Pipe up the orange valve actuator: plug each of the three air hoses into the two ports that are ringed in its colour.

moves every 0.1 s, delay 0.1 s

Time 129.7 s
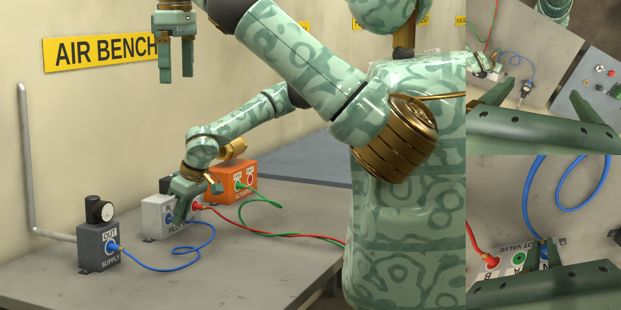C512 R462631657471594517450500413014e542551671 L472534582500600500471500404110e500499519

R487500509
R486500509501500502500
R487501509
R490500507502500503500
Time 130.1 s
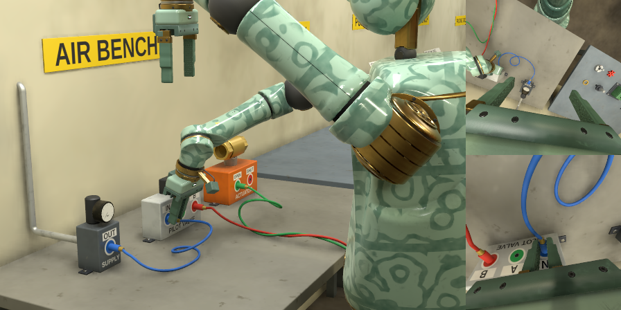C512 R461630658471594517450500413014e540552669 L473534582500600501471500404110e500499519

R494500505
R499500502501500502500
R501500501
R502500500
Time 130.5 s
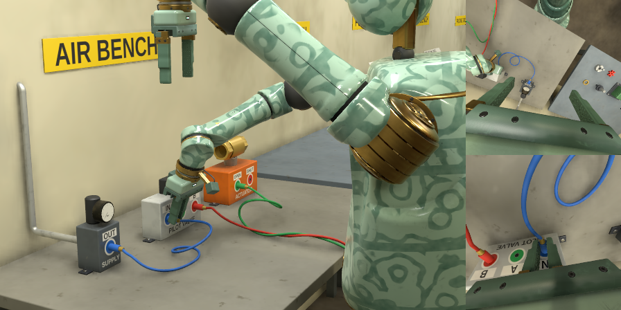C512 R461630658471594517450500413014e541552670 L472534582500600500471500404110e500499519

R502500500
hold
hold
R502500500500500500515
hold
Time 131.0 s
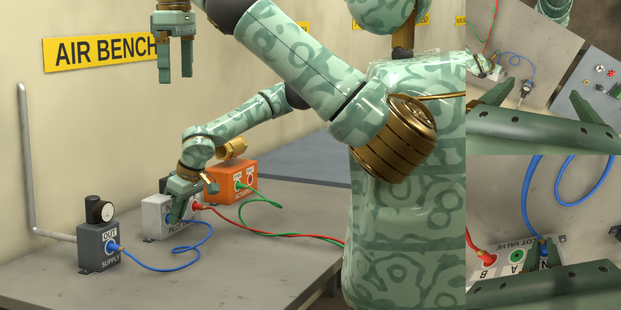C512 R461631658470594517450500413014e541552670 L472534582500600500471500404110e500499519

hold
hold
R502495499
R504488497
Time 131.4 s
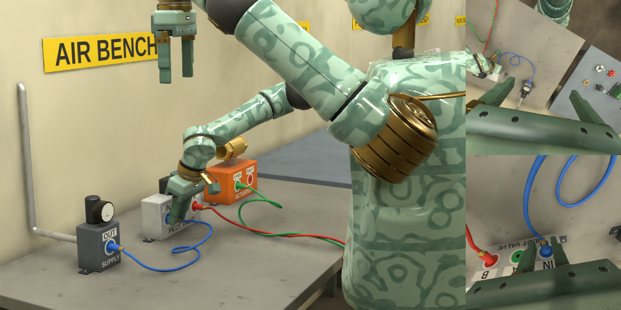C512 R462630658470594517450500413029e542551671 L472534582500600500471500404110e500499519

R506484496
R508485497
R510486497500503500500
R513485497500507500500
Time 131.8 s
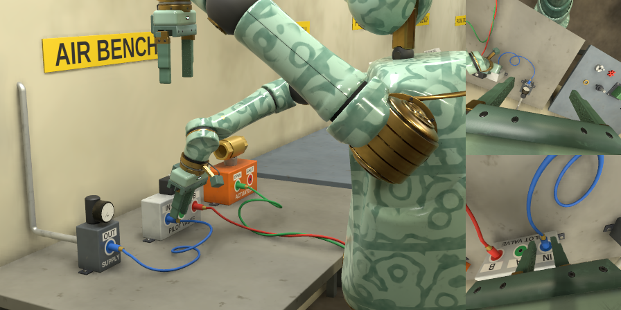C512 R464624657470594518450500413029e544547673 L472534582500600500471500404110e500499519

R516486497500512500500
R517487498500516500500
R518489499500519500500
R519489499500519500500
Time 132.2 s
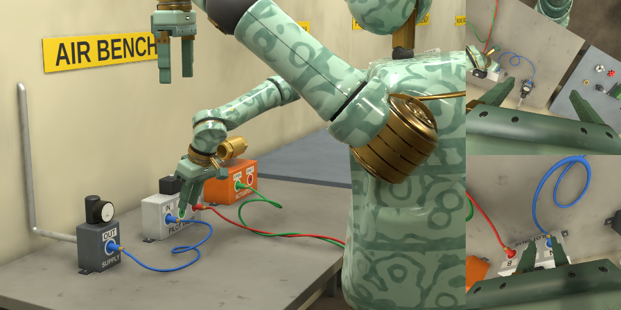C512 R471619656474594523434500425029e547543674 L472534582500600500471500404110e500499519

R520491499500519500500
R521492499500519500500
R521493499500519500516
R521493500500519500500
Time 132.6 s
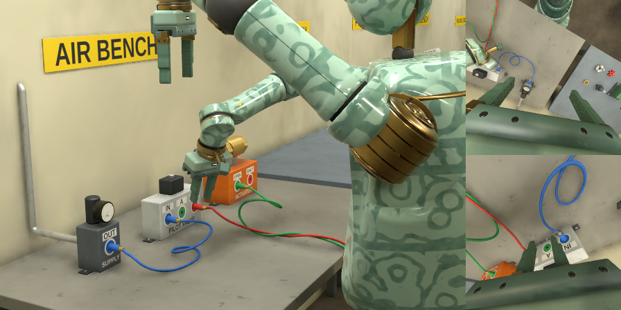C512 R480615655481594530415500447029e549541676 L472534582500600500471500404110e500499519

R522494500500519499500
R523496499500519499500
R522496499500519500500
R522496499500519500500
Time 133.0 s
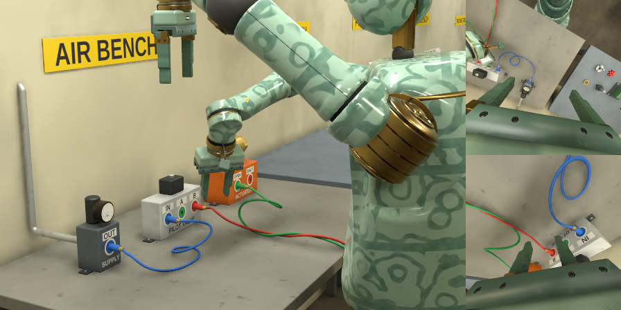C512 R489613655491594534404500473045e551540677 L472534582500600500471500404110e500499519

R523497499500519500500
R523498499500519500500
R523498498500519500500
R522499498500519500500
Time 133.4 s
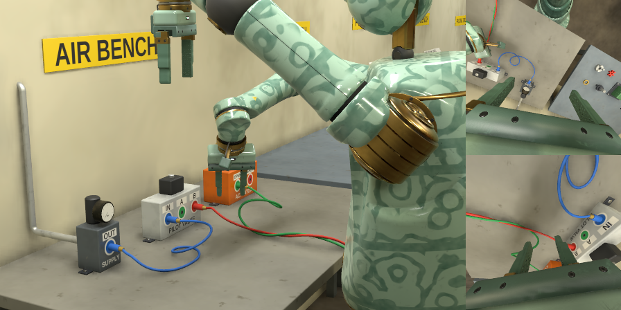C512 R499612655500594535400500502045e554539678 L472534582500600500471500404110e500499519

R522499498500519500500
R523500498500519499500
R523500498500519499500
R523501497500519500500
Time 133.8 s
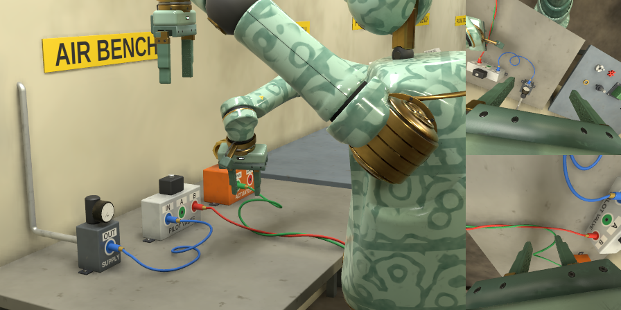C512 R509612654511594533405500530045e557541680 L472534582500600500471500404110e500499519

R522501497500519500500
R522501497500518500500
R523502497500519500500
R523503496500519500500
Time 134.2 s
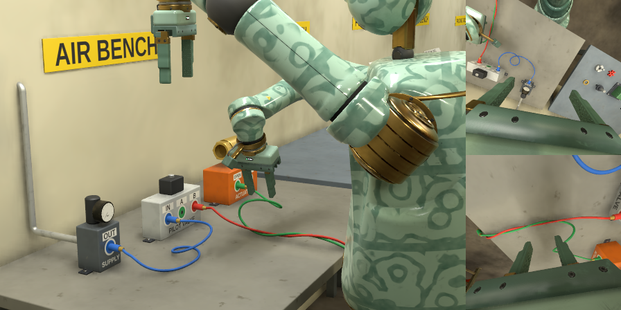C512 R519613652520594528419500559045e562543682 L472534582500600500471500404110e500499519

R522503496500519500500
R522503496500519500500
R521503496500519500500
R521504495500519500500
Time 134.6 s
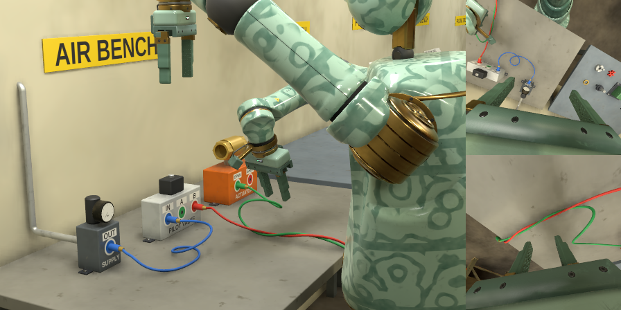C512 R528614651526594522436500577045e568546684 L472534582500600500471500404110e500499519

R522505495500519500500
R521506495499519500500
R520506495499519500500
R520507494500519500500
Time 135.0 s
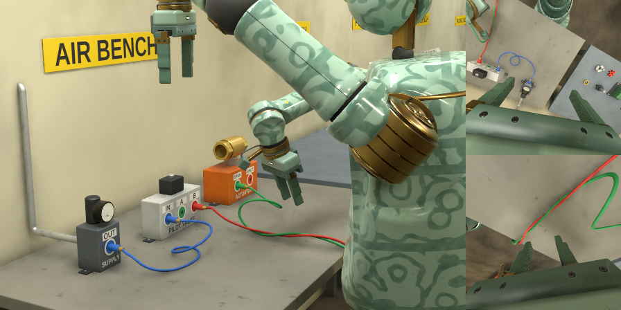C512 R536616649532594513461500592045e575549686 L472534582500600500471500404110e500499519

R520508493500519500500
R519508493500519500500
R519509493500519500500
R518510493500519500500
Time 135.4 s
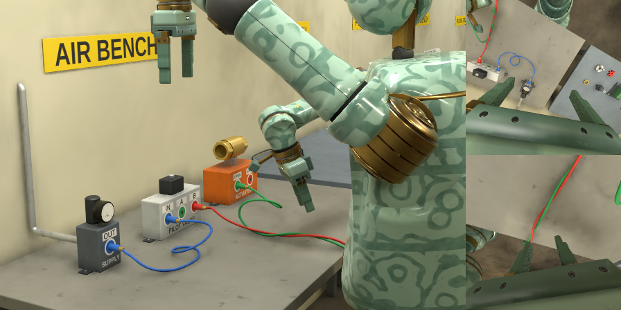C512 R545620646534594504489500599045e583552687 L472534582500600500471500404110e500499519

R516511493500518500500
R516512492500519500500
R513512493500517500500
R509510494500513500500
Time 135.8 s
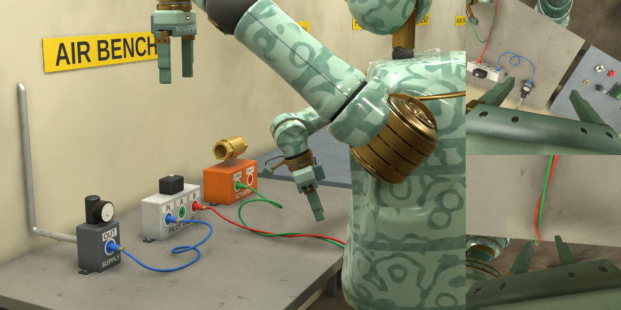C512 R552625643534594494517500599045e590554687 L472534582500600500471500404110e500499519

R506507496500509500500
R503505497500506500500
R501503498500503500500
hold
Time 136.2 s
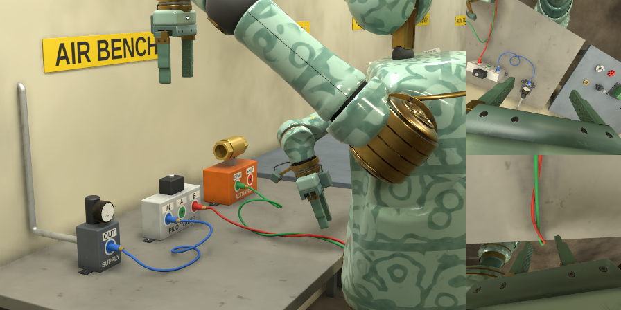C512 R554628641533594490529500596045e591555687 L472534582500600500471500404110e500499519

R501500500
hold
hold
hold
R508509493500501501500
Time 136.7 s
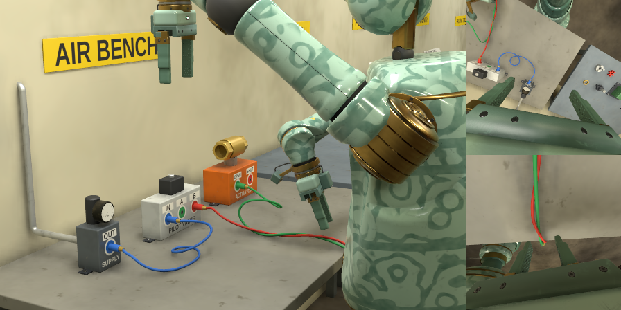C512 R554629641533594490530500596045e591555687 L472534582500600500471500404110e500499519

R514519487
R511522490
R504521496
R500517500
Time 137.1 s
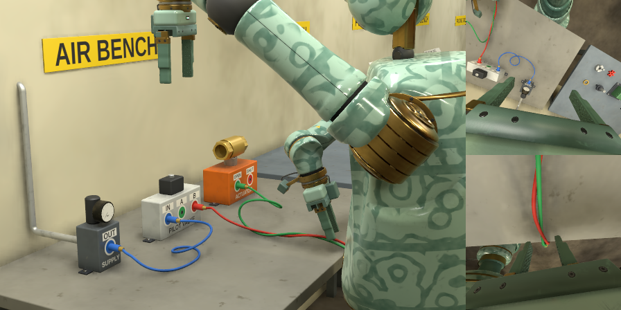C512 R558636637532594490530500595045e590558687 L472534582500600500471500404110e500499519

R500511500
R501505500
hold
hold
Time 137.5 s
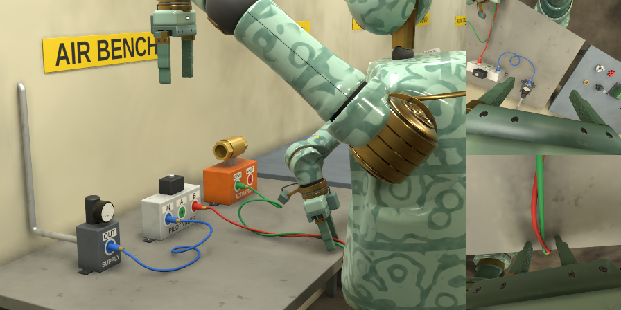C512 R558641637532594489531500595045e590559687 L472534582500600500471500404110e500499519

R500499500500500500460
R500499500500500500460
R500500500500500500460
R500500499500500500487
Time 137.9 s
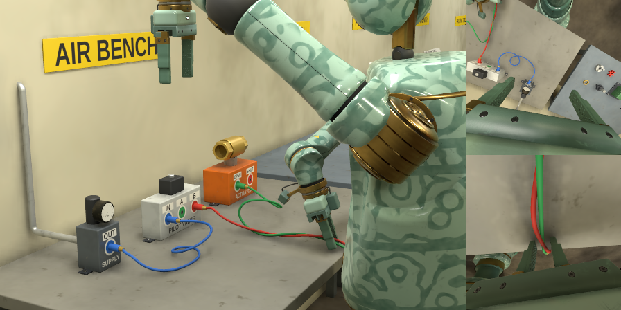C512 R557641637532594489531500595005e590559687 L472534582500600500471500404110e500499519

hold
hold
R501499500
hold
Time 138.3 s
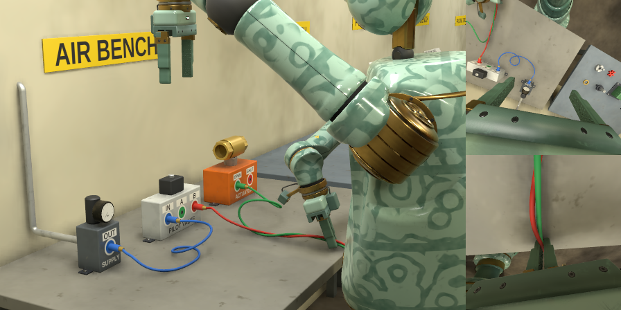C512 R557641637532594489531500595005e589559687 L472534582500600500471500404110e500499519

hold
R500500500
hold
hold
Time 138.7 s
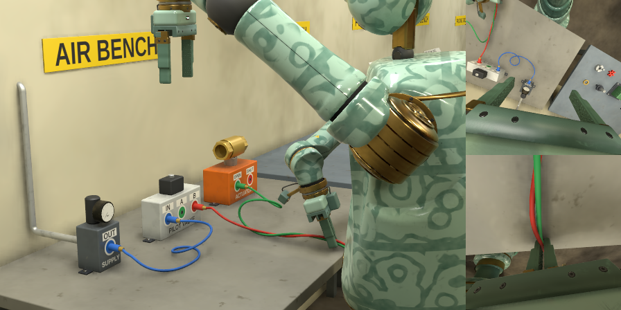C512 R557641637532594489531500595005e590559687 L472534582500600500471500404110e500499519

hold
hold
hold
hold
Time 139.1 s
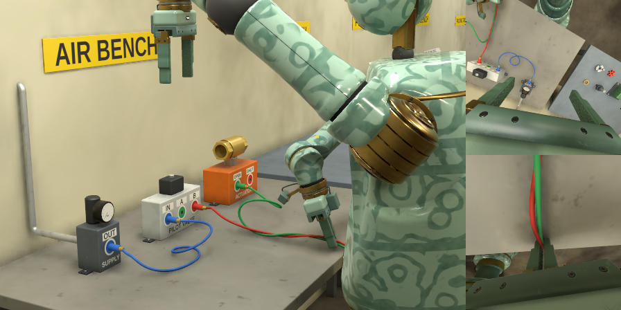C512 R557641637532594489531500595005e590559687 L472534582500600500471500404110e500499519

hold
hold
hold
hold
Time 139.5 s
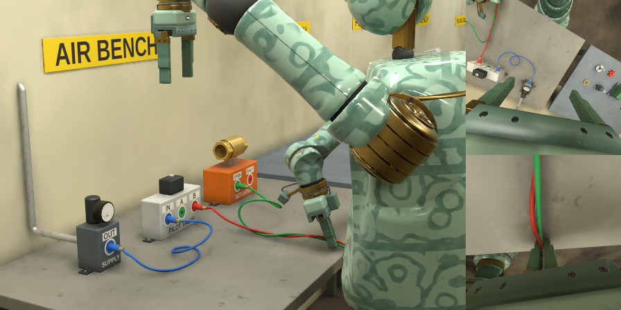C512 R557641637532594489531500595005e590559687 L472534582500600500471500404110e500499519

hold
hold
hold
hold
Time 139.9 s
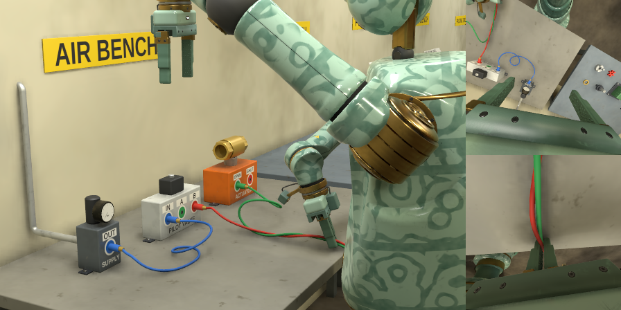C512 R557641637532594489531500595005e590559687 L472534582500600500471500404110e500499519

hold
hold
hold
hold
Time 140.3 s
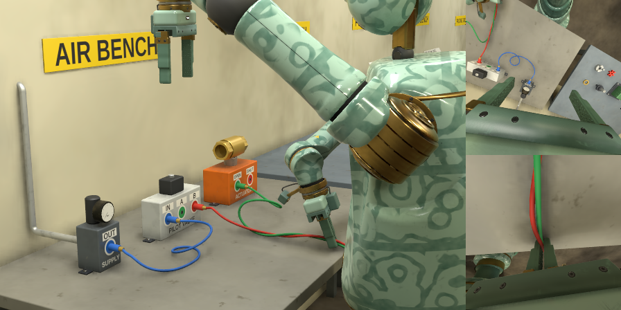C512 R557641637532594489531500595005e590559687 L472534582500600500471500404110e500499519

R498493501500501500500
R495486502
R492479502500501500500
R488471502500502500500
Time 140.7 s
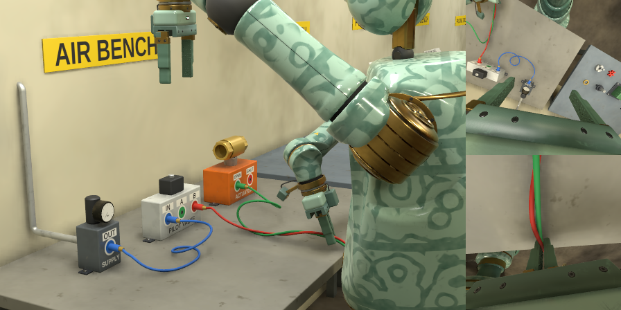C512 R556637638532594489531500595005e590558687 L472534582500600500471500404110e500499519

R482463502
R477457502500502500500
R472455501e483488500
R468456499500501499500e474486499
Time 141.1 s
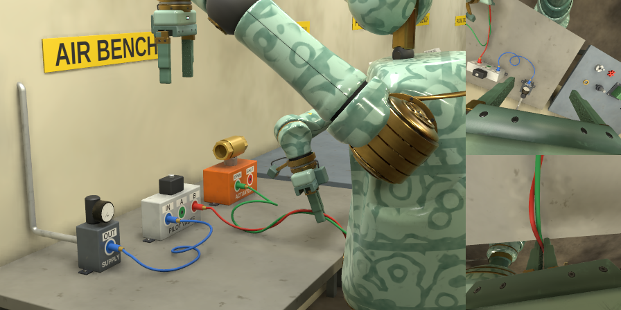C512 R548620639531594488534501594005e587553687 L472534582500600500471500404110e500499519

R466459496500502499500
R463461494
R461464493500502500500
R458467492
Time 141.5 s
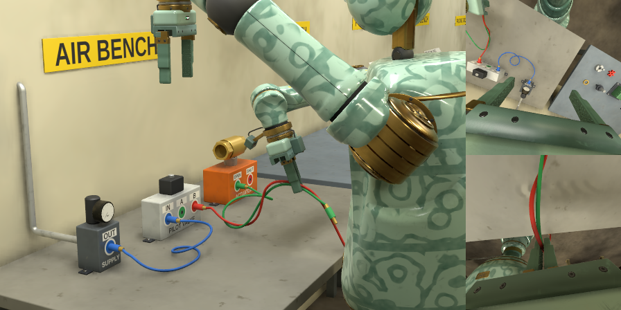C512 R533603638532594487536500593005e573547686 L472534582500600500471500404110e500499519

R456471490501502500500
R455474489
R454478488500502501500
R452483487
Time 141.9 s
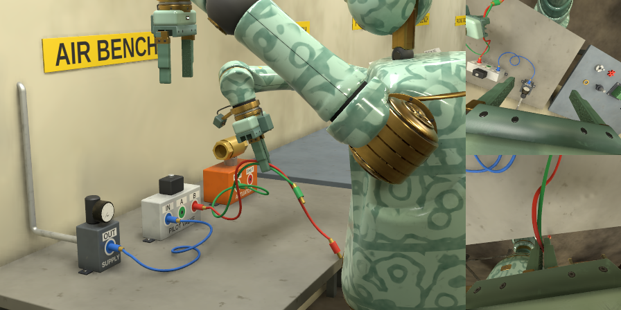C512 R513590634532594487538500593005e555542679 L472534582500600500471500404110e500499519

R450488487500501501500
R450493487501502501500
R453499488
R459503489501501501500
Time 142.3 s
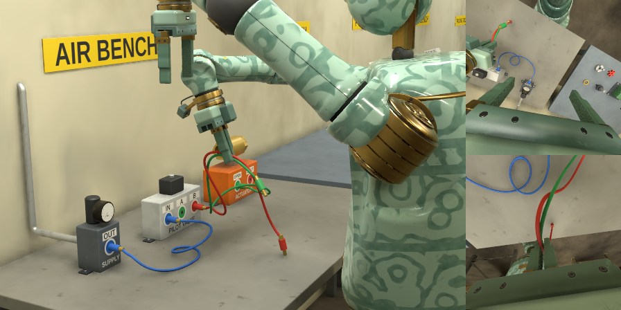C512 R492585628532594486541500591005e538538666 L472534582500600500471500404110e500499519

R465506491
R470508493500501501500
R477508494500501501500
R484507496
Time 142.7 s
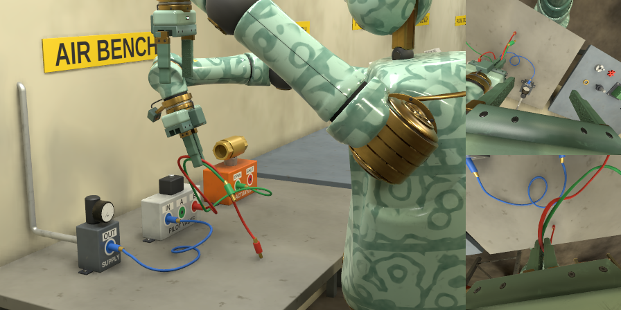C512 R477588624531594485542501591005e528538655 L472534582500600500471500404110e500499519

R491505498
R496502500
hold
hold
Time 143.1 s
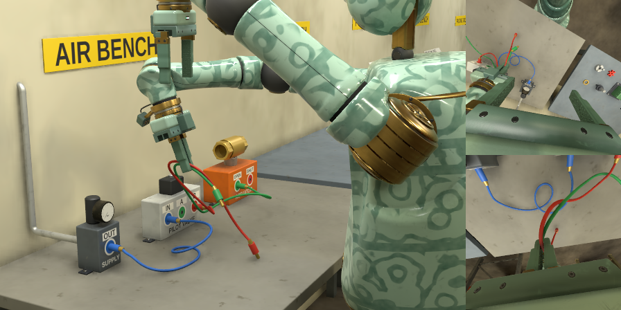C512 R473590624531594485542500591005e526539653 L472534582500600500471500404110e500499519

hold
hold
R506497505500496500500
R513495511500491500500
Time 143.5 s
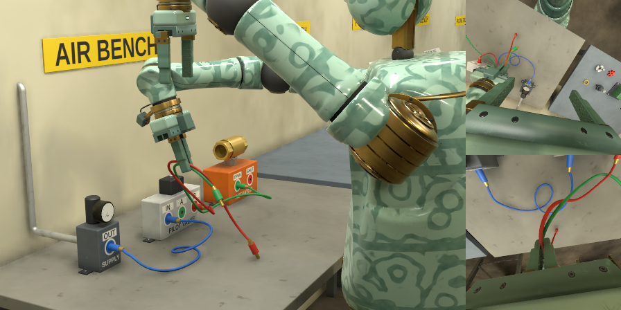C512 R474589624531594486540500592005e526538654 L472534582500600500471500404110e500499519

R520492516500488500500
R524491520500485500500
R529489524500484499500
R533489526500483499500
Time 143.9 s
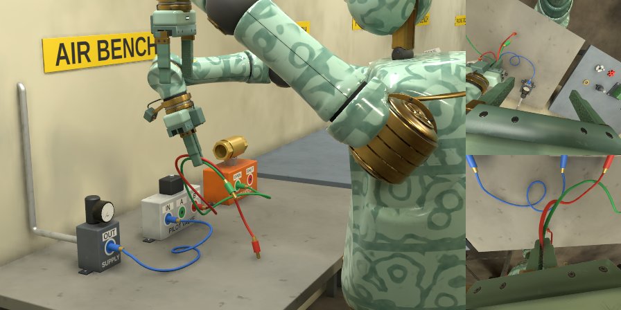C512 R482587631532594492523501597005e534534662 L472534582500600500471500404110e500499519

R539490529500483499500
R544494529500483499500
R544506521500483499500
R538521509500483499500
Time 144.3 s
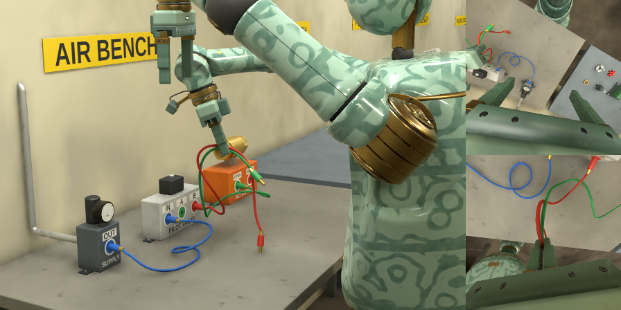C512 R499584643533594500498500600005e549531674 L472534582500600500471500404110e500499519

R524535495500483499500
R508544483500485499500
R498547476500491500500
R493547473
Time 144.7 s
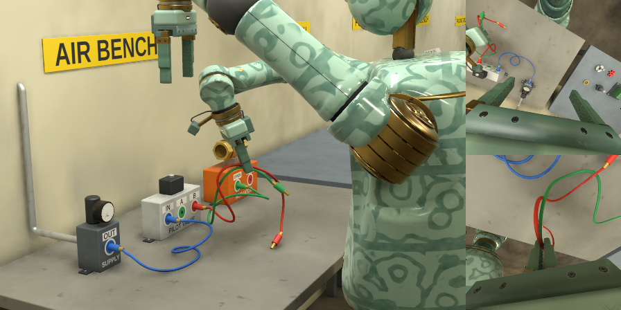C512 R507600640534594509475500597005e547539674 L472534582500600500471500404110e500499519

R491546473
R490545474
R489542476500500501500
R489538477
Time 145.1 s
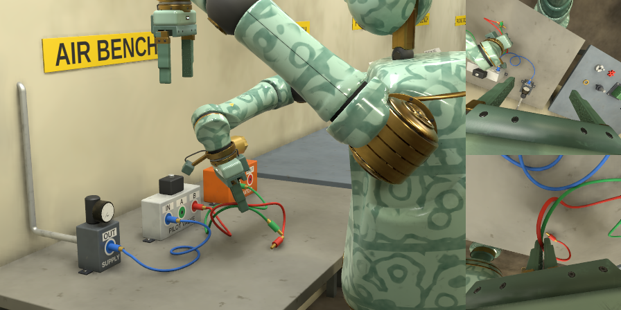C512 R503620628534594509474500597005e538552667 L472534582500600500471500404110e500499519

R490532480
R491529483
R492525486
R493521488
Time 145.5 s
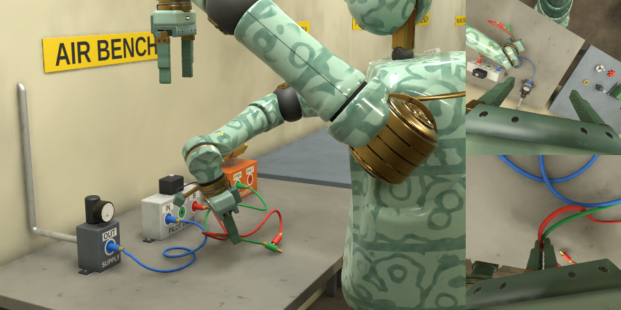C512 R498635620533594509474500597005e532560660 L472534582500600500471500404110e500499519

R495515491
R497510494
R499505497
R500501499
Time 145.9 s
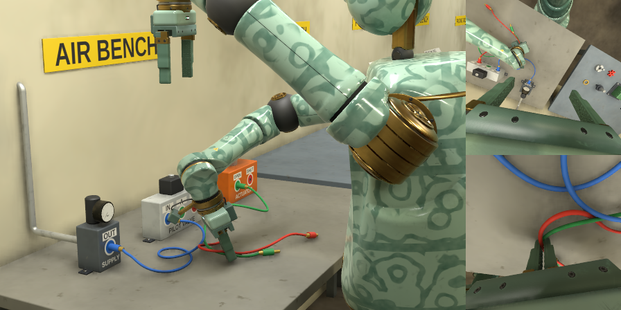C512 R496641617533594509474500597005e530564657 L472534582500600500471500404110e500499519

hold
hold
hold
hold
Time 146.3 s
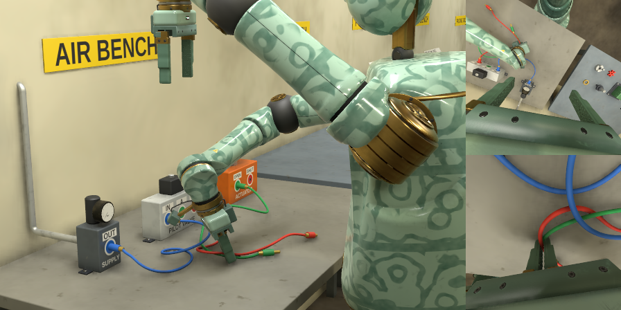C512 R496641617533594509474500597005e530564657 L472534582500600500471500404110e500499519

R500499500500499500524
hold
hold
hold
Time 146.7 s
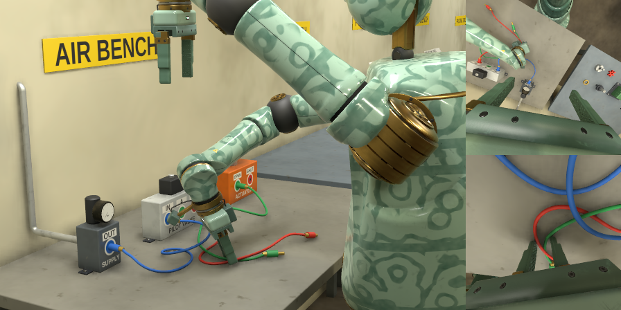C512 R496640617533594509474500596029e530564656 L472534582500600500471500404110e500499519

R502497500
R505485502
R511474505500501500500
R526471512500502500500
